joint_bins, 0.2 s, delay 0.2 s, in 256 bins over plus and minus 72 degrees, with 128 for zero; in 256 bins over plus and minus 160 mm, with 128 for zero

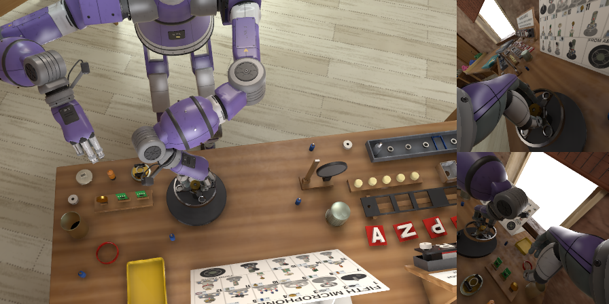R joints 69 76 -20 132 72 -70 30, 468 -245 243, 20 7 -98, 92 33 21, 36, tips 15 21 124, 24 72 125, 6 72 125, -10 40 66. L joints 117 -1 -97 69 71 -115 146, 541 -6 101, 0 0 -100, -20 -98 0, 31, tips 15 -24 125, 24 -69 125, 6 -70 125, -10 -40 66. Torso joints 402. Base. Camera 988 -13 1147, -45 10 -89, 16 99 3

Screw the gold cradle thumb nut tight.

128 128 128 128 128 128 128 96 128 128 128 128 128 128 128 128 128 128 128 128 128 128 128 128 128 128 128 50 128 127 128 128 129 128 128 129 128 128 128 128 128 128 128 128
